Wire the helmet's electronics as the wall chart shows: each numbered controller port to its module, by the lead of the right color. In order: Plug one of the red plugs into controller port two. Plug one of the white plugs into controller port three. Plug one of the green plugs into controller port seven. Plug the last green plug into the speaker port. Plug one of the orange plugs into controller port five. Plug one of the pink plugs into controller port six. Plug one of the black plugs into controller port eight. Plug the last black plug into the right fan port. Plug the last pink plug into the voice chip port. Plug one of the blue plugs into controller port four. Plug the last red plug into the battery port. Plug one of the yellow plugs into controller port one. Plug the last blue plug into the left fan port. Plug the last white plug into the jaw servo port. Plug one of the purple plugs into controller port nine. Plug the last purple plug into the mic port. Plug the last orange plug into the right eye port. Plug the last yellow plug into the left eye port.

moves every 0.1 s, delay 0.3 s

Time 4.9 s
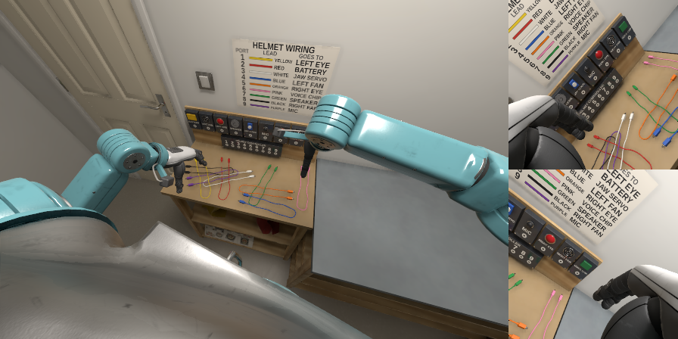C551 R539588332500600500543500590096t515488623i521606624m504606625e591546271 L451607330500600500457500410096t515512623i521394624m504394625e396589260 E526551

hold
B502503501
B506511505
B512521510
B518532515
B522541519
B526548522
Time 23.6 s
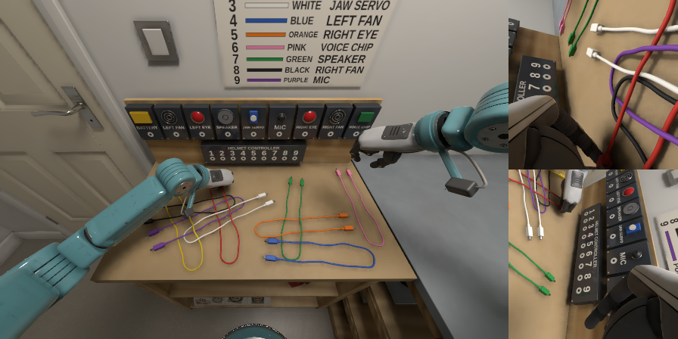C546 R567569326524591535418500557011t515528625i515565625m506544574e630547255 L471614345480584550407500464000t515464624i516442626m506464572e406587267 E500546

L498475504506520502500
L498494511506520501500
L498506515504513500500
L499508515
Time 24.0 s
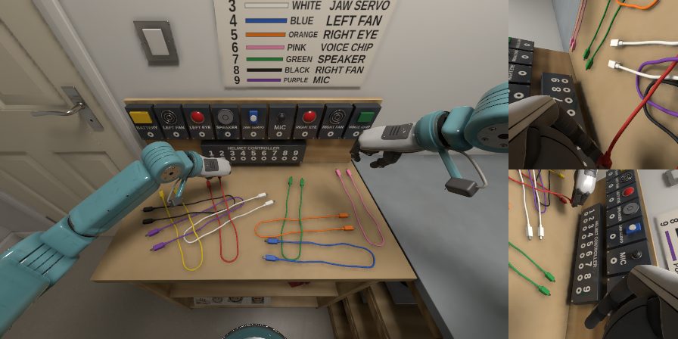C546 R567569326524591535418500557011t515528625i515565625m506544574e630547255 L471601346489580558402500482000t515464624i516442626m506464572e401580271 E500546

L500506509
hold
hold
hold
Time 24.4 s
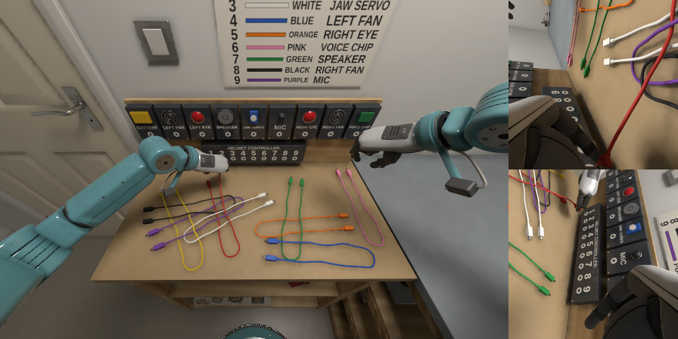C546 R567569326524591535418500557011t515528625i515565625m506544574e630547255 L471603352496578562400500493000t515464624i516442626m506464572e401579272 E500546

L500500500
L500501503
L500503510499499500500
L499504516498499500500
L500503517
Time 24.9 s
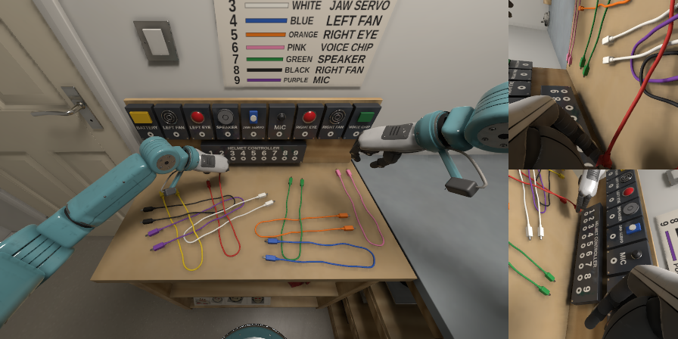C546 R567569326524591535418500557011t515528625i515565625m506544574e630547255 L471603353496578562400500493000t515464624i516442626m506464572e401579272 E500546

L500501514
L500500511
L499499509
L499500508
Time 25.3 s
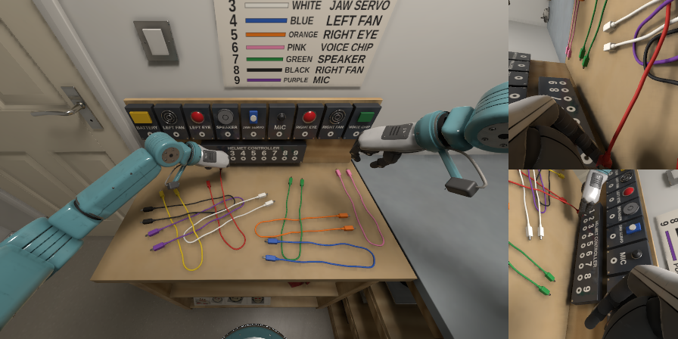C546 R567569326524591535418500557011t515528625i515565625m506544574e630547255 L471604359495579561400500492000t515464624i516442626m506464572e405578276 E500546

L499500506
hold
hold
hold
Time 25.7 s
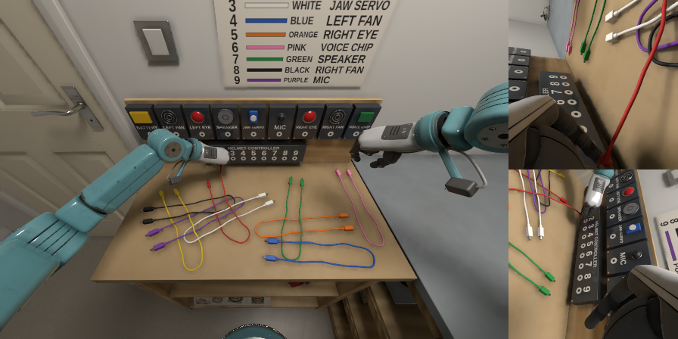C546 R567569326524591535418500557011t515528625i515565625m506544574e630547255 L470604362495580560400500493000t516464625i516442626m506464572e406577277 E500546

L498500505500503500500
L496500508500506500500
L495499509501506500500
L495499508501505500500
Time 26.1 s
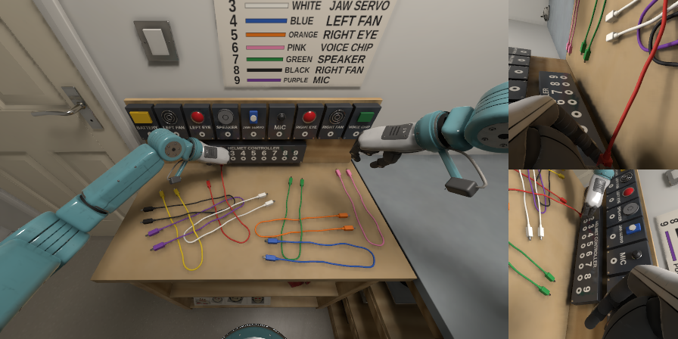C546 R567569326524591535418500557011t515528625i515565625m506544574e630547255 L470604362497580560400500496000t517463625i516442626m506464572e406577278 E500546

L497498506
L499498505500501500500
L501499503
L501500502
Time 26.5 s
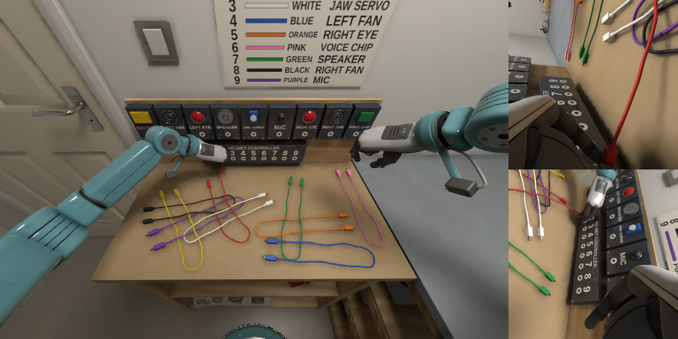C546 R567569326524591535418500557011t515528625i515565625m506544574e630547255 L469604365501579561400500501000t518463625i516442626m506464572e407575279 E500546

L502501501500497500500
L503502501500495500500
L502503501
L499503501
